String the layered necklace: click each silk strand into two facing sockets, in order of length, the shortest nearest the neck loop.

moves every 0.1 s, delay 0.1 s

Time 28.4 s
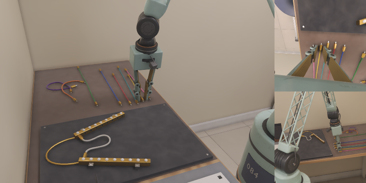C528 R512625480496599515404501473025e562436444

hold
R499501500500500500475
hold
hold
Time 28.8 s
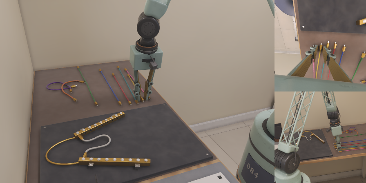C528 R512625480496599515404500473019e562436444

R500501501
hold
hold
R500496500
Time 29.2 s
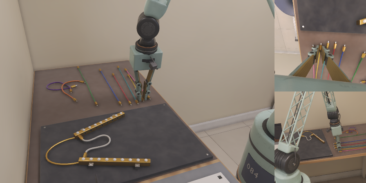C528 R512626480496599515404500473011e562436444

R500489499
R504478493500501500500
R509469483500502501500
R514464472
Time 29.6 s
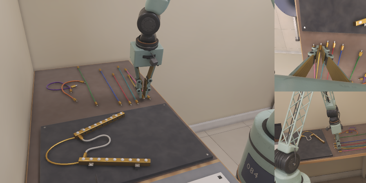C528 R513618477496599516403500475011e569431440

R517463464500502502500
R518465459499502501500
R518466457498502501500
R516467456498502501500
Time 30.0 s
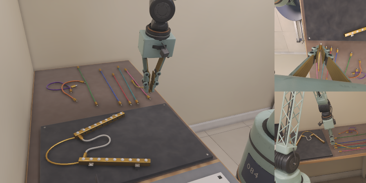C528 R520603462492598517403496477011e587421425

R515468455498503501500
R512469453498503501500
R509471451497503501500
R505473449497503502500
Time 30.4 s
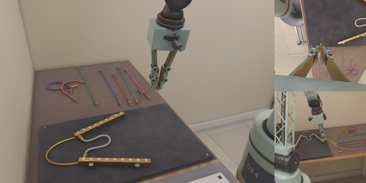C528 R526591446490598518402494481011e601415416

R500476447497503502500
R493481446497504502500
R486487446497504502500
R478496448496504503500
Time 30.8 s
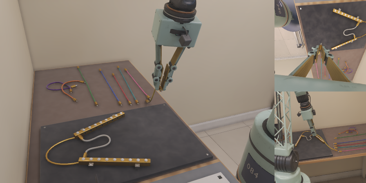C528 R524581422487597519401490487011e616412405

R470504451496503504500
R463513457496503504500
R458519463496503503500
R455524469497503503500
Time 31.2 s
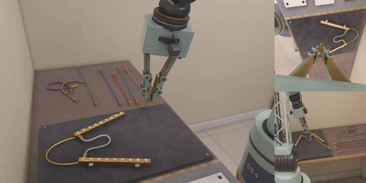C528 R511585404484597518401485492011e603415400

R454527474497503504500
R453530479498502505500
R453532483498502505500
R453533486499502504500
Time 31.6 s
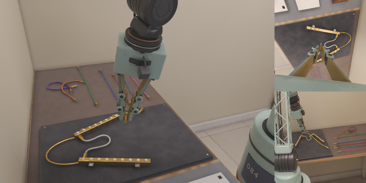C528 R493596395482597517402483497011e581422394

R453533488499502504500
R458533490499501504500
R467530492499501504500
R478528494
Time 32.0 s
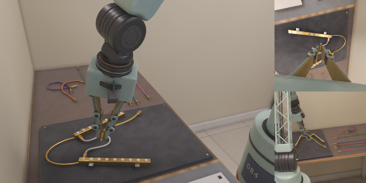C528 R478608390481597517402481499011e565430390

R487528496
R494525497
R498517498
R500508499
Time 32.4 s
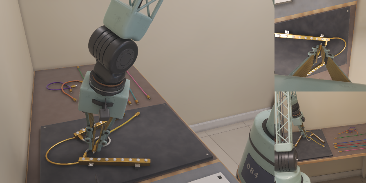C528 R473619389478596516402478500011e553437387

hold
hold
hold
hold
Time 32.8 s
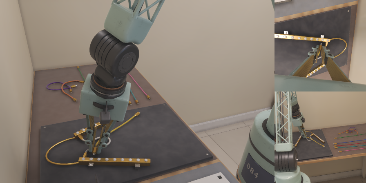C528 R473619389478596516402478500011e553437387

R498503500
R496506499500501500500
R496507498
R498505497
R499502496
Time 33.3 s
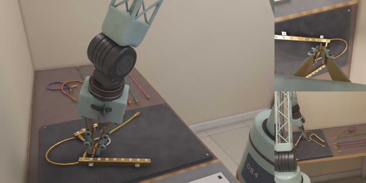C528 R472621388479596516402478501011e550439386

R500500495
R500499493
R500499491
R499501489
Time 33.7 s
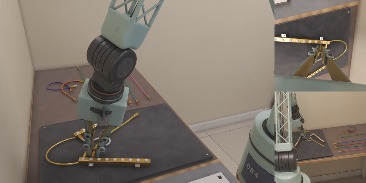C528 R472622386478596517402478501011e550439385

R500501488
hold
hold
R500501499
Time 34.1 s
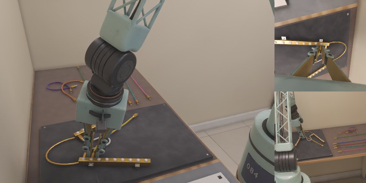C528 R472622384479596518402478501011e550440383

R500501502
R500500503
hold
hold
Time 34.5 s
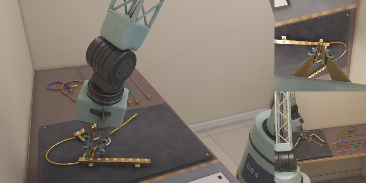C528 R472622385478596515402478501011e550439385

R500500497
R500500494
R500500496
R500500499499499501510
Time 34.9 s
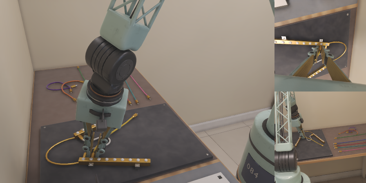C528 R472622384479596517402478501011e550440384

R500500500498499500505
hold
R499500499499500500500
hold
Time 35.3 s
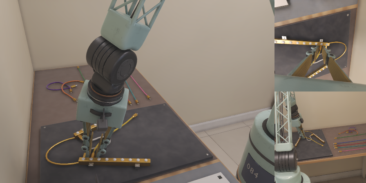C528 R472622384478596516402478500017e550439385

hold
R500499499
R501494498499501500500
R503486498499502500530
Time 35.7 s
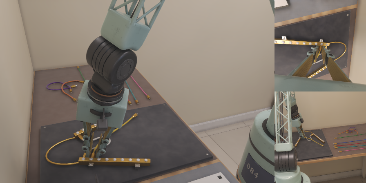C528 R473622384478596516402478500016e551439385

R507473499498503500500
R511468502497504499500
R511475506497504499500
R509486510497504499500
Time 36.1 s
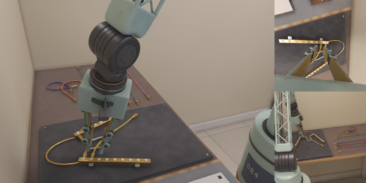C528 R476611385479597514403478506042e561432388

R510494518497506498500
R514496526496509497500
R519497536495511496500
R523497544494512496500
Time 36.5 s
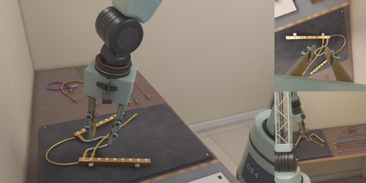C528 R480608393483598511403481516046e564430395

R524497549494513496500
R524497549494513496500
R525497549494513496500
R525497549495513496500
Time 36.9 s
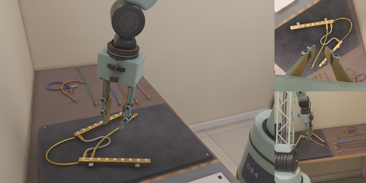C528 R490607412489599504407488535046e569427409

R525497549495513496500
R524498547495513496500
R522498543496511496500
R518498535497509496500
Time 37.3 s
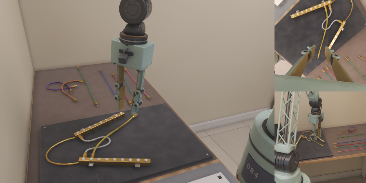C528 R499606432493600496415496552046e573426422

R512499523499506497500
R506500513500504498500
R502500504
hold
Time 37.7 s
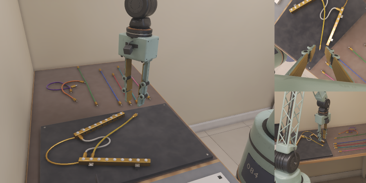C528 R503605441495600493419501558046e574426426

R500500499
hold
R500501500501500500479
R500506500500500500500
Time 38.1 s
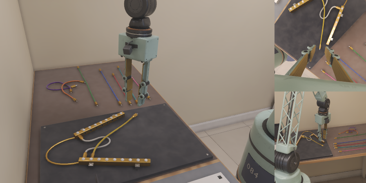C528 R503605441496600494419500558046e574426426

R500513499499500501500
R499525499497500503500
R499532497496500504500
R498531498496501503500
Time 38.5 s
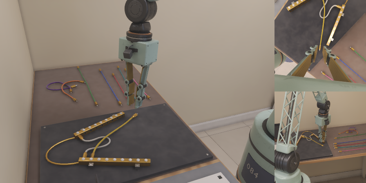C528 R503612440494599491419500558025e568430429

R499523498
R499516499499500501500
R499512499
R499507499
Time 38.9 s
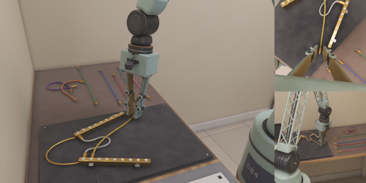C528 R503622440492599488419500559025e561434432

hold
hold
R500502500500500500490
R500502500499500500490
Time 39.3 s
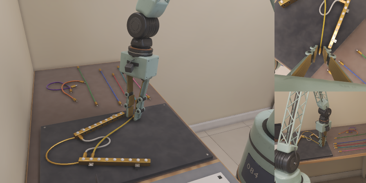C528 R503622440492599489419500559025e561434432

R500502500499500500490
R500501500500500501483
hold
R501501500500500500500
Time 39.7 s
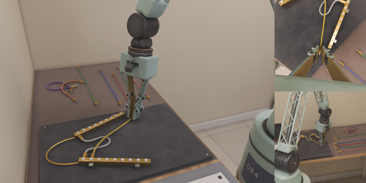C528 R502623440491599488419499559012e561434432

R500500500
R499493499500496500500
R498485498501492500500
R497480497501489500500
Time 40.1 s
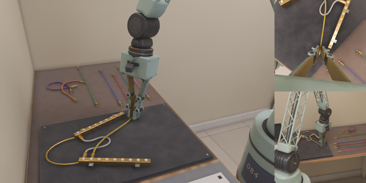C528 R502621439491599488417499556011e563432431

R495482496501488501500
R494487496500483501500
R494489496501476502500
R493490495501470502500
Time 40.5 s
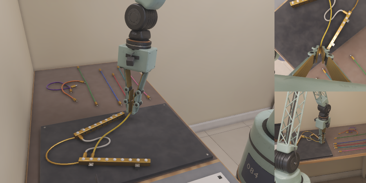C528 R500614438493599488407498537011e566430429

R491487492501466502500
R489486491501464502500
R488486490501464502500
R487488490501465502500
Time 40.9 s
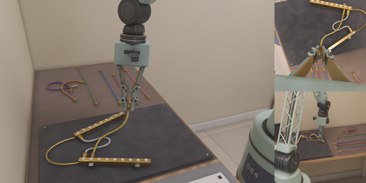C528 R497609435496599487401495488011e567429426

R486489489501465502500
R486491489501464503500
R487492488500464503500
R487494488500467503500
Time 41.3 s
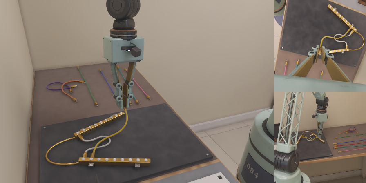C528 R491604430500599488420493441011e565430423

R487496488500472502500
R484498486499483502500
R481501482498496501500
R473508474496505501500
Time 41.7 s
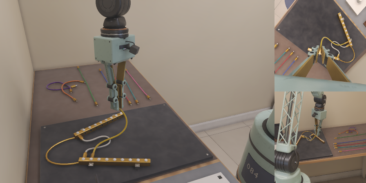C528 R485603425501599488443491418011e561432420

R466516466495510501500
R464523465495511502500
R468525467494512502500
R475525476494510503500
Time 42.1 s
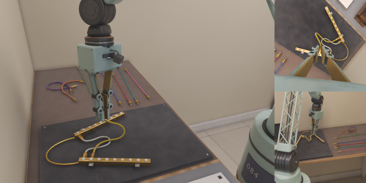C528 R473610411500599483434488426011e549439416

R483524486495508503500
R491518495496506503500
R496512499
R500505501499502501500
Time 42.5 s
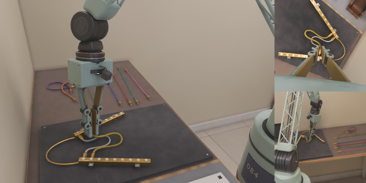C528 R467618406497598479427483433011e543443416

hold
hold
R500500500
R500501500
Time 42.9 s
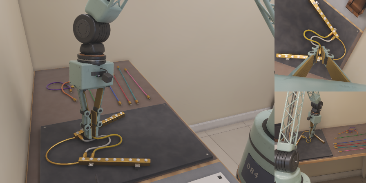C528 R466619406495597478426482435011e543444416

R499504500
R498506500499501500500
R497507501
R497504502
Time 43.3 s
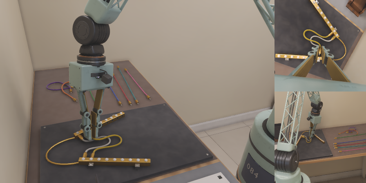C528 R466621406496597477426482436011e541445417

R496502503
R496501504
R495500506
R494500507
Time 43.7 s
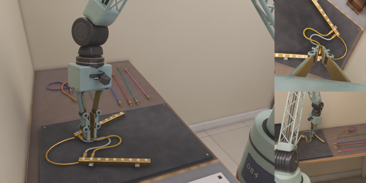C528 R465622407496597477426481436011e539446418

R492500509501500501500
R493501509
R494501508
R496501506
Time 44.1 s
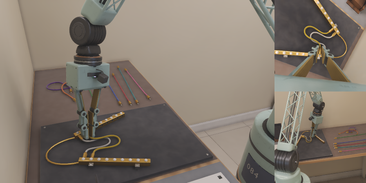C528 R463622408496597476426481435011e538447419

R499501502
R501501499
R502500499
hold
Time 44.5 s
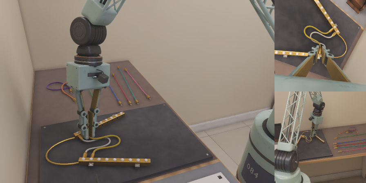C528 R463622408495597477426480435011e539446419

hold
R499500503
R498500505
R499500503
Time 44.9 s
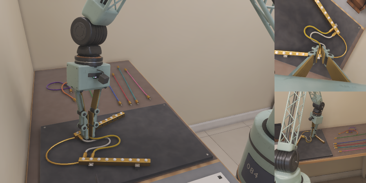C528 R463622408496597477426481435011e539447419

R500500501501501500510
R500500501501501501505
R501500501
R500500501
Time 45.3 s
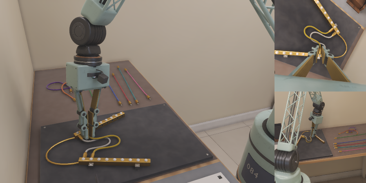C528 R463622409495597477426481435016e539447419

R499499500
R500494502
R500486504501500500530
R499473510502500500500
